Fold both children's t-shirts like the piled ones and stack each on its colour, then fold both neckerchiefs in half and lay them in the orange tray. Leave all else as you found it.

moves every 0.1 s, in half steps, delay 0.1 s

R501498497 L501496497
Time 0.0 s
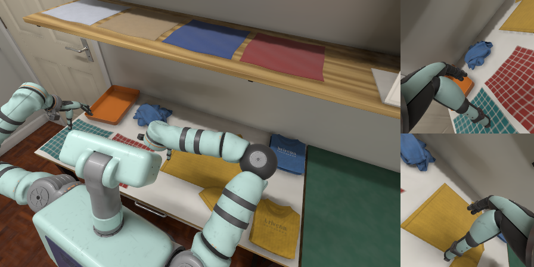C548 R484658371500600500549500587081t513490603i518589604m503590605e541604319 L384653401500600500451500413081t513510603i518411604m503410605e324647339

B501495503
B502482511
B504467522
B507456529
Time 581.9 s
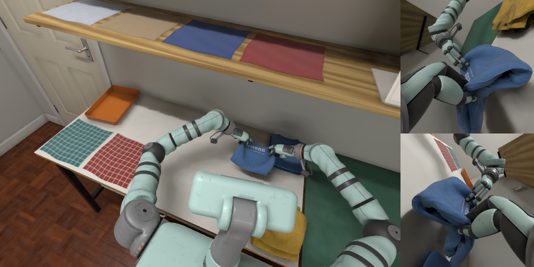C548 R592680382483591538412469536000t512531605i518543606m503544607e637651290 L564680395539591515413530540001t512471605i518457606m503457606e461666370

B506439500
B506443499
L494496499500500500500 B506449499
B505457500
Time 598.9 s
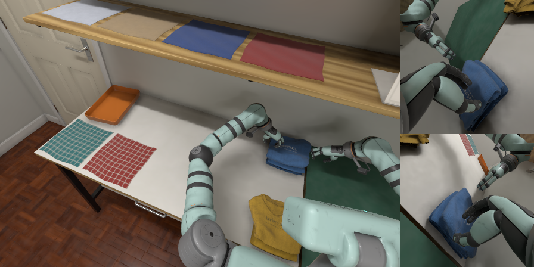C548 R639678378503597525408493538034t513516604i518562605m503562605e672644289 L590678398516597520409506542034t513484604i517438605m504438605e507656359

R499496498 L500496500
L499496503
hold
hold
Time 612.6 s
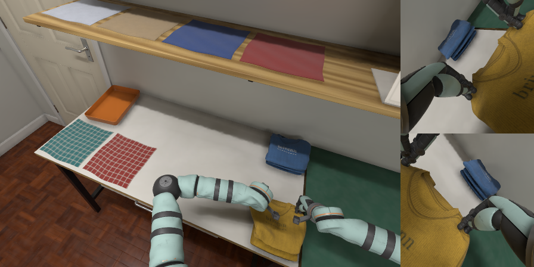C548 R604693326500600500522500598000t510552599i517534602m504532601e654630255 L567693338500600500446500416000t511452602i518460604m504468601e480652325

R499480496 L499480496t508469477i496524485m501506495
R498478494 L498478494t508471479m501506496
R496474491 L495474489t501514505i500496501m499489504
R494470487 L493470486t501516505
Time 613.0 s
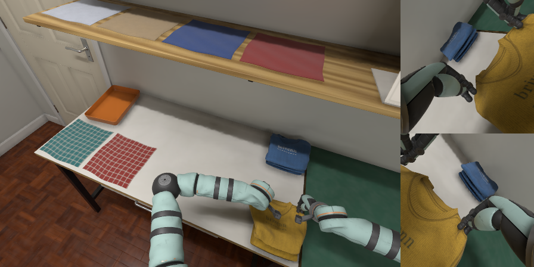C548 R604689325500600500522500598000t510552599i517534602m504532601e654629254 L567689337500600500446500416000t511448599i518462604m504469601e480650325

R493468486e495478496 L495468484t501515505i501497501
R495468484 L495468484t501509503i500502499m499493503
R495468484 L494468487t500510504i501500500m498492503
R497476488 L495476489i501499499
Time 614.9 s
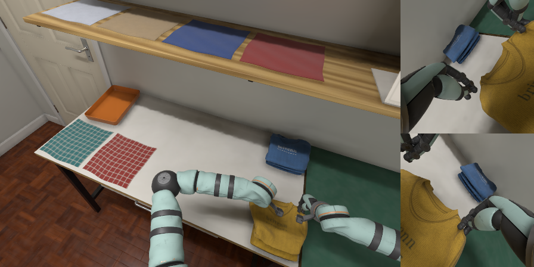C548 R604688325500600500522500598000t510552599i517534602m504532601e654627254 L567685338500600500446500416000t512453601i520461604m503463600e480647325

R501514502 L505504504m500495503
R500512500 L504504502
R500512500 L504504502
R500512500 L504502502
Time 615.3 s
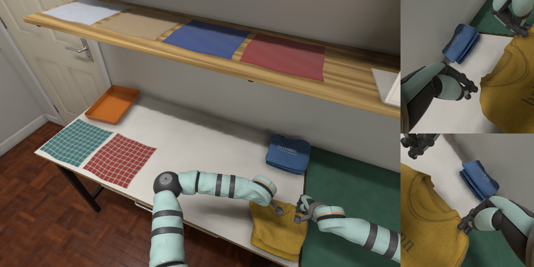C548 R604692326500600500522500598000t510552599i517534602m504532601e654630255 L569687339500600500446500416000t513453601i521460605m504463601e481648325

R500510500 L503502501
L502500499i501499500
Lt495507502
hold
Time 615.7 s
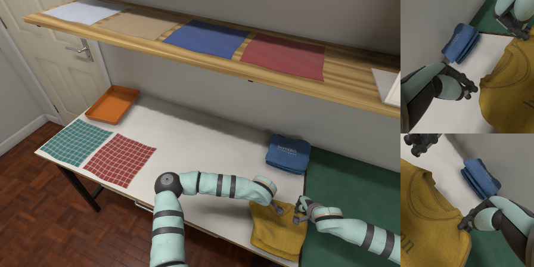C548 R604695326500600500522500598000t510552599i517534602m504532601e654631255 L569688340500600500446500416000t513453601i521460604m504463601e482649325

hold
R500498500t508524482i496481487m501494496 Li501499501m499496502
R501498502t507514491i498489493m500501499 Lt495512503i501495502m499491503
R501494502t504490502i500507501m499516504 Lt495523504i502487503m499485503
R501492502t503468505i501524503m498527505 Lt495528503i501480501m499475503
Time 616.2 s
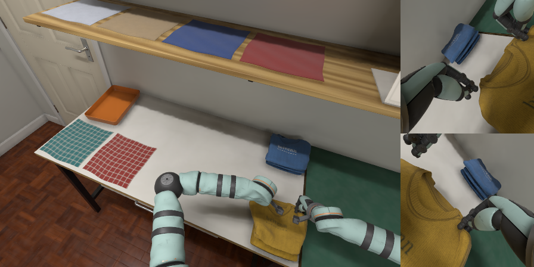C548 R604695327500600500522500598000t510552599i518535603m504533601e654631255 L569688340500600500446500416000t513454601i523459605m504463600e482649325

R501492502i500525503m499527505 Lt495527503i501484500m499481503
R499492503m499525506 Lt499515500i500488499m500487501
R501492504t501467508 Lt501507500i499494499
R502492503i501524506m499523509 Lt502502500i498498500m501497501
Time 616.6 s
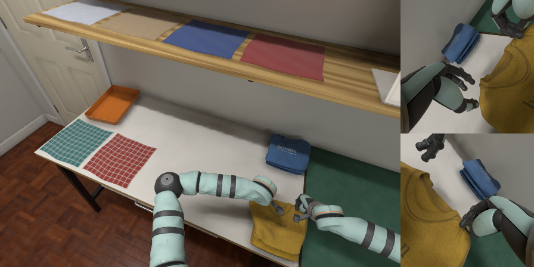C548 R605694328500600500522500598000t512549596i517538599m504538596e653631256 L569688340500600500446500416032t508483604i524438606m503439604e482649325

R501492502 Lt502501500i498500500
R500492500 Lt502500500i497500500
R501492502t500468509
Rt500468508i502525508 Lt501500500i498500499
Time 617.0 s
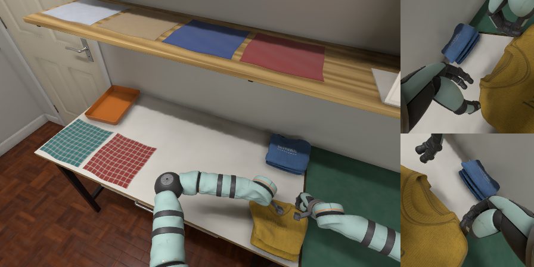C548 R605692329500600500522500598000t512548596i517538598m504538595e653631256 L569688340500600500446500416035t511484604i521437606m503437604e482649325

R500494500t499468508 Lt501500500
Rt499468507i503525509m498523510 Li499500500
Rt498468507 Li499500500
Lt501499500i499500500m500501501
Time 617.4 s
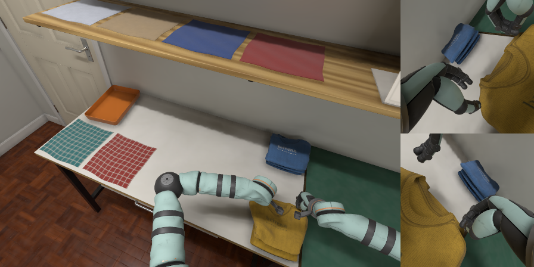C548 R605692329500600500522500598000t512546595i517536598m504538594e653630256 L569688340500600500446500416035t512484604i519437605m503437604e482649325

Rt498470506i504525510m497523511
R499492498t497471506
R499486498i505529510m497524512
R501480497t496470506m496524512
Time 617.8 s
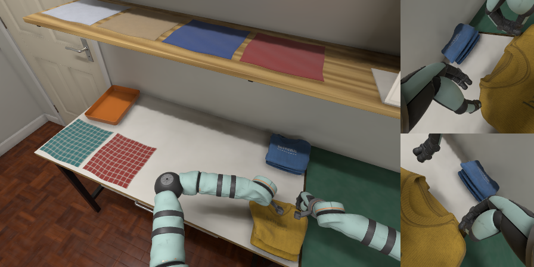C548 R605691329500600500522500598000t512544595i517534600m504537594e653630256 L569688340500600500446500416033t512484604i518437605m503438605e482649325

R501478497i506530509m497524512
R499484498t495471505i505526505
R499492498t498488501i501506500m500511502
Rt501496501m501504500
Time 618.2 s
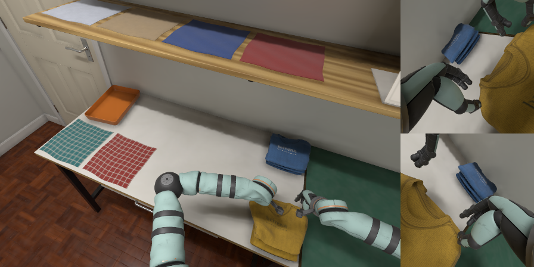C548 R605688329500600500522500598032t508517600i523563609m501560606e653628255 L569688340500600500446500416033t512484604i518437605m503438605e482649325

Rt502499502i498500499
Rt502500502m501501500
Rt502495502i498506499m501506500
Rt502489502i498511499m501512500
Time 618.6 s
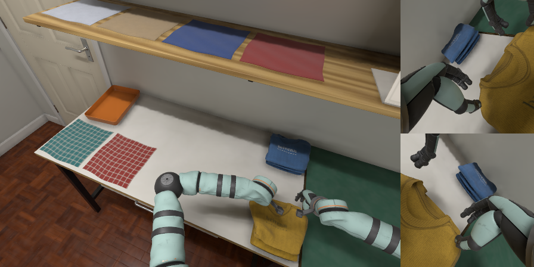C548 R605688329500600500522500598036t510515602i521563608m502563606e653628255 L569688340500600500446500416033t512484604i518437605m503438605e482649325

Rt501485501i498515499m500515500
Rt501483500i499517498m500517500
Rt501484499i499515497m500516500
hold
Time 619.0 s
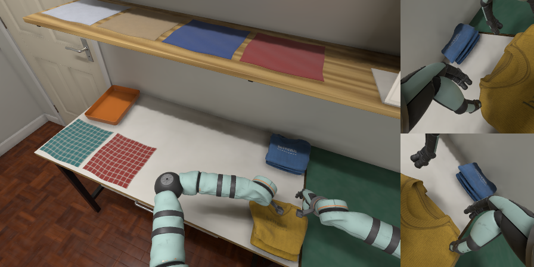C548 R605688329500600500522500598067t511500604i519580607m503579606e653628255 L569688340500600500446500416033t512484604i518437605m503438605e482649325

Rt501495500i499504499m501505499
hold
Rt501502501i499500500m501500499 Lm500501500
R502498496497502499500t500511502i500494501m500494500 L501496497500498500500t500499500i500502500
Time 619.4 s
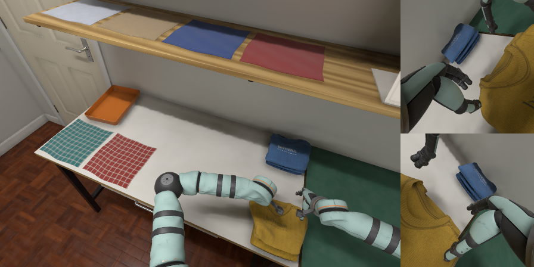C548 R605688329500600500522500598081t512489603i518588604m503590605e653628255 L569688340500600500446500416033t512484604i518437605m503438605e482649325

R505498492494504502500t500513501i500488501m500488500 L501498497498494501500t501490499i499507499m500504499
R508496490492504503500t500512500i500487500m500488500 L502500499497490502500t500498500i500502500m500503500
R511496491492504503500t500509500i500490500m500488500 L503498498498490501500t501493499i500505499m500504499
R511498491492504503500t500511500i500489500m500488500 L503498498498490501500t502480493i500514496m500508497
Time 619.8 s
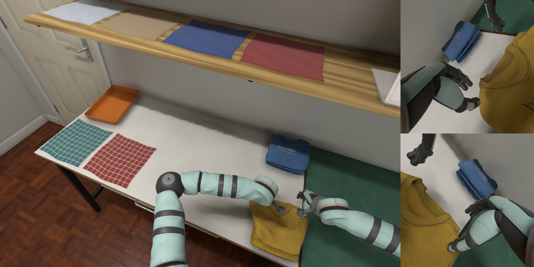C548 R606688328499600496524504597064t513502605i518577606m504579605e653628255 L570688340499600499450498413025t513479604i518442605m503441605e483648325

R511498491491504501500t500512500i500488500m500488500 L503498498496490501500t500495499i500503499m500502499
R511498491491504501500t500505500i500498500m500499500 L502498499496490501500t499507502i500495502m500497501
R509498492491504504500t501518497i500490499m500495499 L502500499498492501500
R508498490491504504500t500502500i500497500m500495500 L503500498498492501500
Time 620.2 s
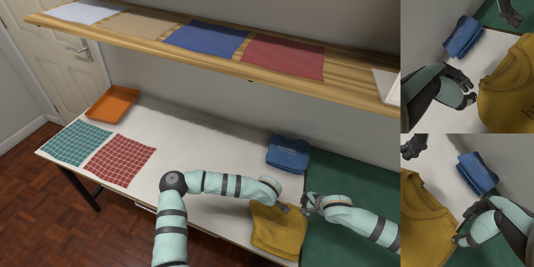C548 R609688326497599489527512595041t513514605i518566606m504568605e654627254 L570689340499600496457495410018t513474603i518444605m503443604e486647326

R508498490492504503500t501509498i500491498m500494499 L502498499498490501500
R511498491491506501500t500495500i500501500m500498500 L501498497498490501500
R511498491491506501500 L502500496497490502500
R508498490492504503500t499495501i500504501 L503500498497490502500
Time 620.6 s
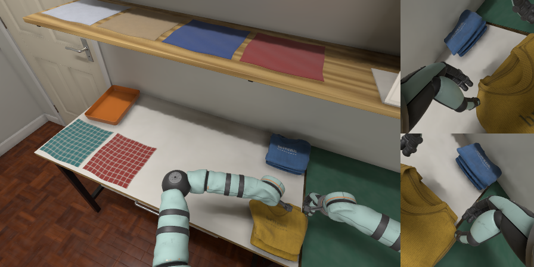C548 R611689325494598483530518594027t513521603i518559604m504562605e654626253 L571689340498600494463494407025t512479604i518442606m503441605e488646326

R509498492492504503500 L502498499498490501500
R507500493494502502500 L501500497498494501500
R502502496 L501502497
R501504497 L499504498
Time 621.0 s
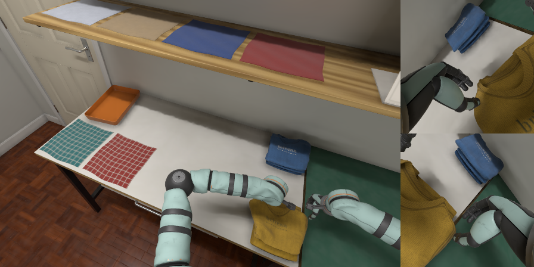C548 R613689323492597478532524592034t513516604i518562605m504563605e655626253 L572690340497600492470491405025t512479604i518442606m503441605e490646326

R499504498 L499504498
R499504498 L499504498
R499504498 L499504498
R499502498 L499502498
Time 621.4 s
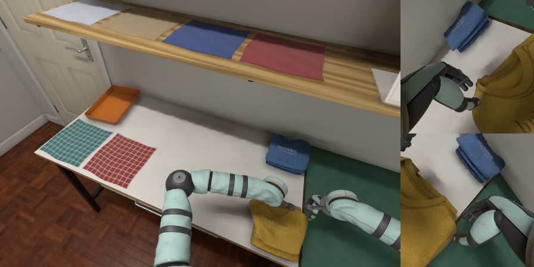C548 R613691323492597477532524592034t513516604i518562605m504563605e655627253 L572692340497600492470491405025t512479604i518442606m503441605e490647326

R499500498
hold
hold
R498498497 L499498498
R495502496 L497502499
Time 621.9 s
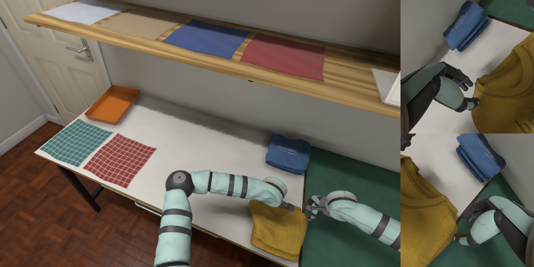C548 R613691323492597477532524592034t513516604i518562605m504563605e655628253 L572692340497600492470491405025t512479604i518442606m503441605e490647326

R492508495 L497504499
R492510495 L496504501
R492510495 L496506501
R493512497 L497510499
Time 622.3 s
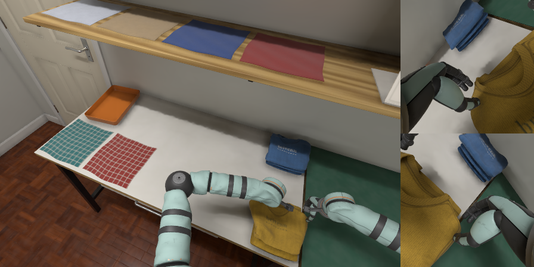C548 R612694322492597477532524592034t513516604i518562605m504563605e654629254 L571694341497600492470491405025t512479604i518442606m503441605e490648326

R496512498 L499512498
R499512498 L501512497
R501512497 L501510497
L498506497
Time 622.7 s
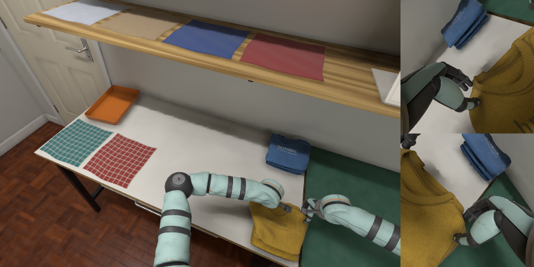C548 R611697322492597477532524592034t513516604i518562605m504563605e654630255 L571696341497600492470491405025t512479604i518442606m503441605e490650326

hold
L499498498
R499498498
Lt501501500
hold
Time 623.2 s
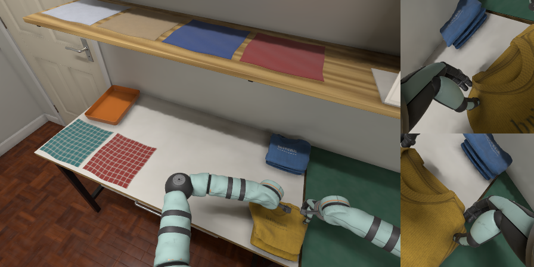C548 R611698322492597477532524592034t513516604i518562605m504563605e654631255 L571697341497600492470491405025t512479604i518442606m503441605e490650326

hold
R500498500
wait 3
R498496497t500506500i500495500m500496500 L498498497t500496500i500506499m500504500
R497496495 L497498495
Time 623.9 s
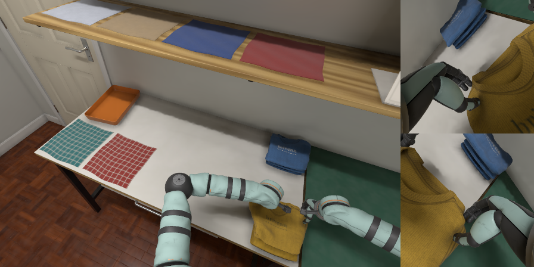C548 R611698322492597477532524592033t513517604i518562605m504562605e654631255 L571697341497600492470491405025t513479604i518442606m503441605e490650326

R497496492i500494500m500496500 L498498494t500496500i500505500m500504500
R497498492t500505500i500494500m500496500 L498498494t500496500i500504500m500504500
R498498494i500494500m500496500 L498498494i500504500m500504500
R498498494t500504500i500499500m500496500 L498498494t500496500i500505500m500504500
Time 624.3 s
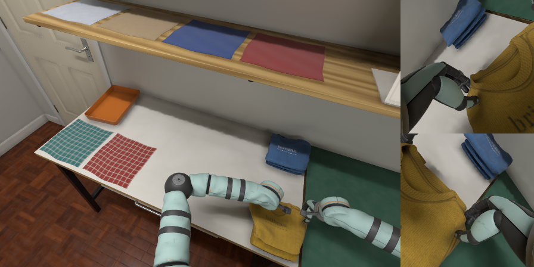C548 R611698321492597477532524592020t513523605i518555606m504557605e655631254 L571697340497600492470491405015t513475604i518449605m503447605e489650326

R497496495t500504500m500496500 Lt500496500i500505500m500504500
R496496493t500504500m500496500 L497498495t500496500i500505500m500504500
R497498492t500505500i500501500m500496500 L498498494t500496500i500506500m500505500
R498498494t500505500m500496500 L498498494t500496500i500506499m500505500
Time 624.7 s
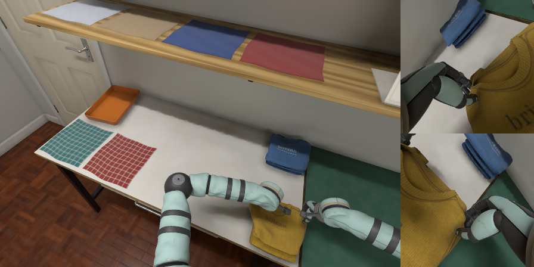C548 R611698320492597478532524592014t513528605i518556606m504552605e655631254 L570697339497600492470491405006t512471604i518453606m503452605e489650326

R498498494t500505500m500496500 L498498494t500495500i500507498m500505500
R496498493t500505500m500496500 Lt501495500i500507498m500505500
Rt500505500m500495500 Lt501493500i499503499m500505500
Rt500505500m500495500 L498498497t501498499i499501499m500506499
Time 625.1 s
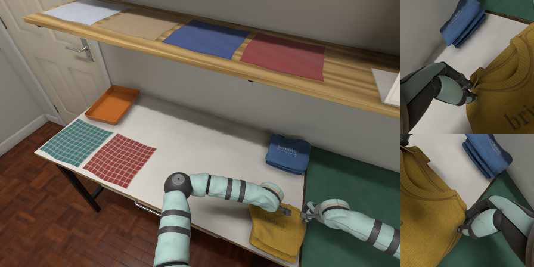C548 R610698320492597478532524592006t513533605i518556606m504547605e655630254 L570697338497600492470491405001t512470606i519456606m503457606e489650326

Rt500505500m500495500 Lt502481493i498512495m501507496
Rt500506499m500495500 Lt504467483i497522489m501510493
Rm500495500 Lt507458473i496529483m501513491
Rt501509497i500494498m500498498 Lt507460474
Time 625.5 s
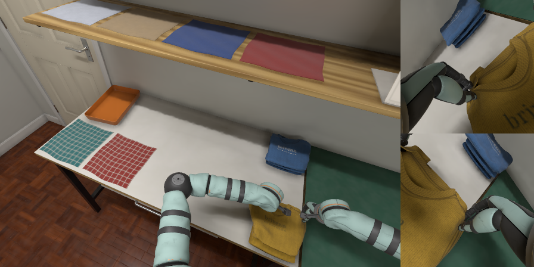C548 R610698320492597477532524592000t513538605i518556606m504542606e655630254 L570697338497600492470491405000t512467605i519457606m504460605e489650326

Rt501510497i500493498m500498498
Rm500498498
hold
hold
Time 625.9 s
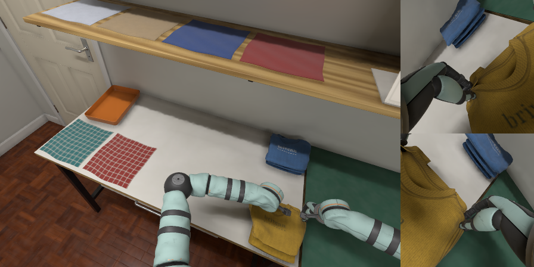C548 R610698320492597477532524592000t514541604i518554605m503542605e655630254 L570697338497600492470491405000t512466604i518457606m504460605e489650326

R498490497 L499492496
R499482496 L498484494
R499480496t500508497i500495499 L497480495
R497480495t500509497i500494499m500497499 L498480497
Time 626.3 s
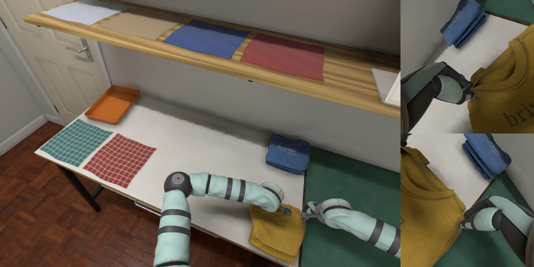C548 R610696319492597477532524592000t514541604i518554605m503542605e655629253 L570696338497600492470491405000t512466604i518457606m504461605e489649326

R497480495t500510496i499493498 L499480496
R498480494t500511496i499492498e496488501 L498480494
R496476491t500512495m501497498e496482498 L495476492
R494472487t501513494i500491497 L494470487
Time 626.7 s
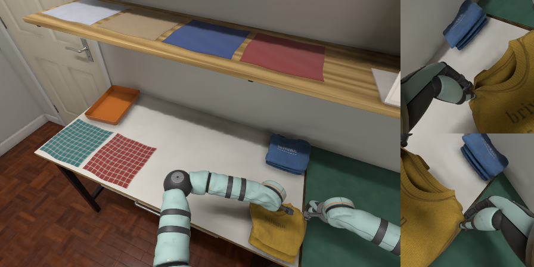C548 R610692318492597477532524592000t514542604i518554605m503540605e655627252 L570692337497600492470491405000t512466604i518457606m504461605e489646326

R493468486t501514494i500490497m500497498 L495468484
R495468484t501515494 L495468484
R496470486t501516493i499489496m500497498 L494468487
R494472487t501517492i499488496m501497498 L494472487
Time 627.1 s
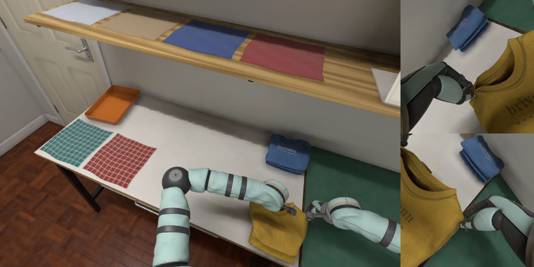C548 R609685315492597478532524592000t514542604i518554605m503539603e655621250 L568684334497600492470491405000t512466604i518457606m504461605e488641326

R495480492t501518492 L496482491
Rt501519491i499487495m500497498
Ri499486495
Rt502520490i499485495m500496498
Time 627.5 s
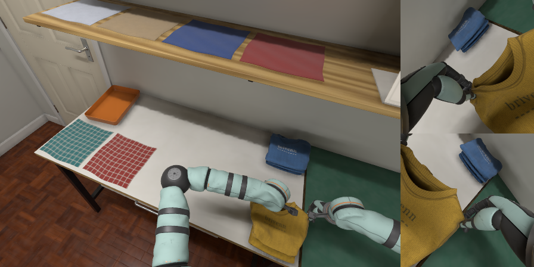C548 R608683314492597477532524592000t514543604i518554605m504538603e655620249 L568682333497600492470491405000t512465604i518457606m504461605e488639325

Rt502521490i499484495
Rt502522489
Rt502523488i499483494
Rt503524487i500482493m500497498 L499496498
Rt503525487m500496498
Rt503525486i499481492
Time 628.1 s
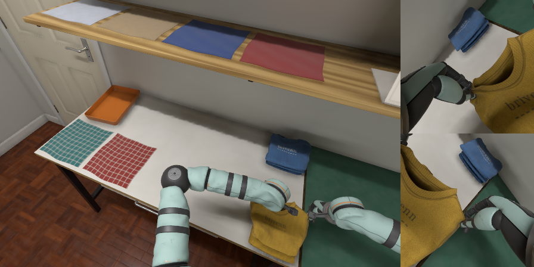C548 R608683314492597477532524592000t514545603i519555606m504536602e655620249 L568682333497600492470491405000t512465604i518457606m504461604e488639325

Ri497480492
hold
Rt506513491m501498499 Lt507462475
Rt506514491i499488495
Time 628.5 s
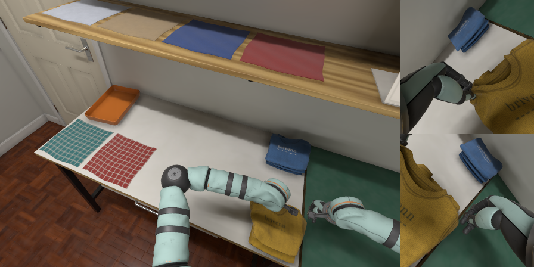C548 R608683314492597477532524592000t511556598i518546602m504534601e655620249 L568682333497600492470491405000t512465604i518457606m504461604e488639325

Rt506510491
Rt506511489i499487494m500498498
Rt506511490
Rt504504496i501493496m499501500
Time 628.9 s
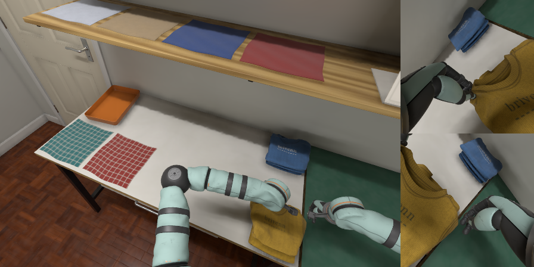C548 R608683314492597477532524592000t511556597i517543601m504532600e655620249 L568682333497600492470491405000t512465604i518457606m504461604e488639325

Rt502497502i501501500m499505503
Rt501490506i501506501m498507504
Rt500483508i501510502m498508504
R499494496t500485507i501508502 L498494497
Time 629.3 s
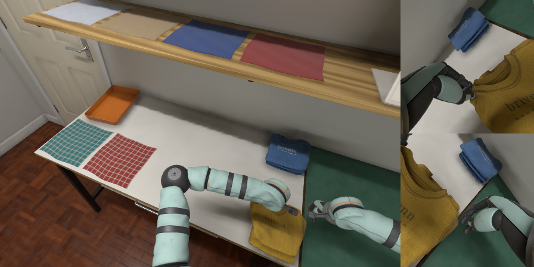C548 R608683314492597477532524592000t511553598i519546601m503536601e655620249 L568682333497600492470491405000t512465604i518457606m504461604e488639325

R495484489508500497500t500486506 L495482489503504498500
R491472482514500496500i501506502 L492472481505508497500
R490468478514500496500t499487505 L490468478506510498500
R490468478513500494500 L490468478504510499500
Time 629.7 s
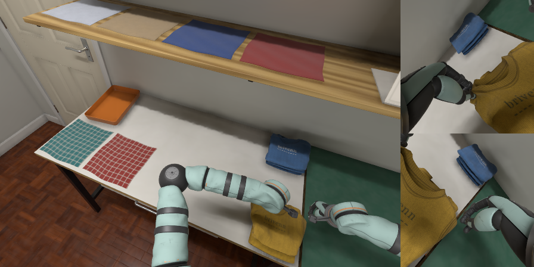C548 R607679312494599485533516593000t511552599i519548602m503538602e656617246 L567678330498600495465495407000t512465604i518457606m504461604e486636325

R491468479514498493500 L491468479503510498500
R491470482516498495500t498487504i501505502 L491468479505510497500
R491470482514498496500 L493468478506510498500
R491470479514500496500t498487504i501505502 L491468479504510499500
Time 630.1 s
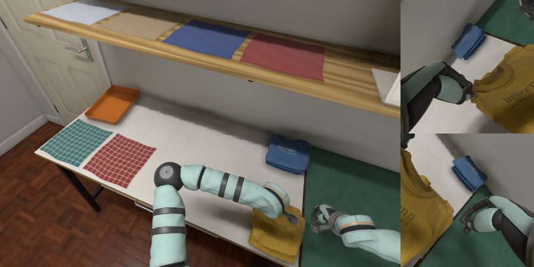C548 R605673308498600495532505595000t512550599i520549603m503537602e657614243 L565672326500600499458499409000t512465604i518457606m504461604e483634324

R491468479511500495500i501504501 L491466479506506498500e493490497
R491468479507500496500 L490466478506502498500e498486497
R491468479505500497500i499500500 L490466478505500497500
R491470479506500498500i499499500m500503501 L491466479505500497500
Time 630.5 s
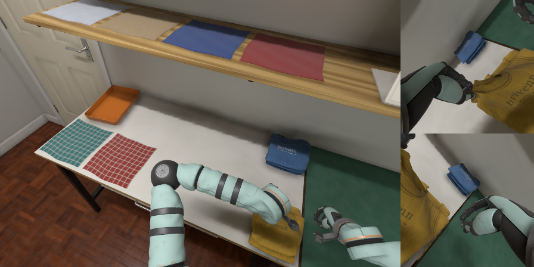C548 R604667304502600503532497595000t512544602i521554604m503538602e657610239 L564665322501600503455503411000t512465604i518457606m504461604e482630323

R491468482506500498500 L493464478506500498500
R492468481505500497500t497491503i499500501m500503502 L492464477506500498500
R491468479505500497500i499499501 L490466478506500498500
R492468484506500498500i499498501 L491464482508500497500
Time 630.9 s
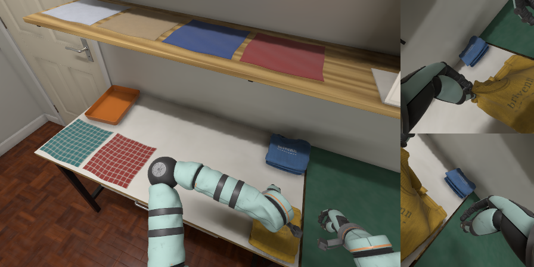C548 R602659300504600508532491594000t513541603i519553605m503539603e656605235 L562657317503600508455509411000t512465604i518457606m504461604e480622321

R497466495509500496500i499496500 L497462492509500496500
R502462506513500494500i499495500 L503462505511500495500
R505462511513500494500i499495500 L505462511513500494500
R506464513513500494500i500495500 L505462511513500494500
